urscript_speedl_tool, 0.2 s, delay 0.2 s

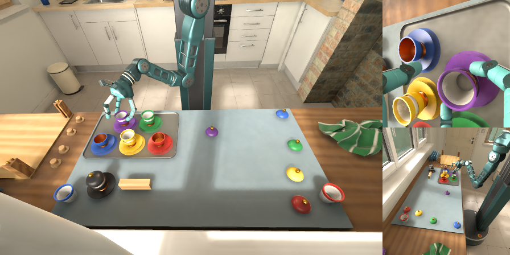R -352 535 557, -34 83 -45, 50 56 66, 75, tips 0 -46 153, 39 23 152, -39 23 152. Base. Camera 628, -3 75 66, 100 4 0

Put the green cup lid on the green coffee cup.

speedl(in_tool([-0.058, -0.049, -0.095, 0.00, -0.08, -0.10]), a=5)
rq_move(125)
set_thumb([0.000, 0.000, 0.000])
set_index([0.000, 0.000, 0.000])
set_middle([0.000, 0.000, 0.000])
set_base([0.000, 0.000, 0.00])
